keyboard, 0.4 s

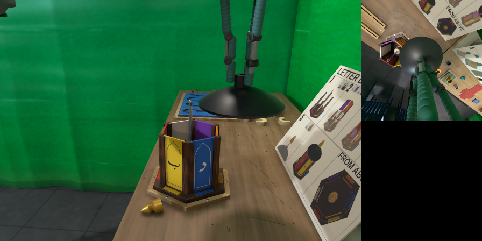R 113 95 506, 1 100 2, 98 0 -18, 26. Base. Camera 383, 0 34 94, 100 0 0

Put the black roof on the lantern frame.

> a5 r2 w5 x26
